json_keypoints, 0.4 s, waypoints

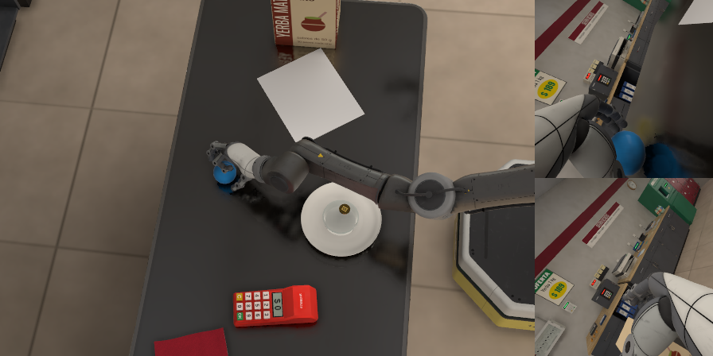R 518 -337 449, 83 55 -4, 55 -83 -12, 104, tips 9 -10 133, 25 112 135, 7 113 135, -11 113 131. L 957 178 33, 54 14 -83, -67 68 -31, 79, tips 11 -3 134, 26 -99 136, 7 -99 135, -11 -43 71. Camera 614 1000 1872, 12 -40 -91, -99 -13 -7
{"right": {"points": [418.3, -403.2, 453.6, 484.3, -285.4, 456.4, 551.9, -388.0, 441.8], "thumb": [8.8, -9.9, 133.1], "index": [24.9, 112.2, 134.9], "middle": [6.5, 112.7, 135.3], "ring": [-11.4, 113.1, 131.4]}, "left": {"points": [893.2, 161.1, 133.1, 924.4, 211.8, 17.6, 990.5, 144.4, 48.7], "thumb": [10.8, -3.0, 133.7], "index": [25.6, -98.7, 135.7], "middle": [6.9, -98.6, 135.3], "ring": [-10.7, -43.5, 71.3]}}

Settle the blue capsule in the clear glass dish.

{"right": {"points": [418.4, -403.2, 453.5, 484.4, -285.4, 456.3, 552.0, -388.0, 441.8]}, "left": {"points": [891.4, 162.1, 133.6, 923.4, 212.0, 18.5, 987.9, 146.3, 48.8], "thumb": [10.8, -6.0, 133.7], "index": [25.6, -98.2, 135.6], "middle": [6.9, -96.6, 135.3], "ring": [-10.7, -43.3, 71.9]}}
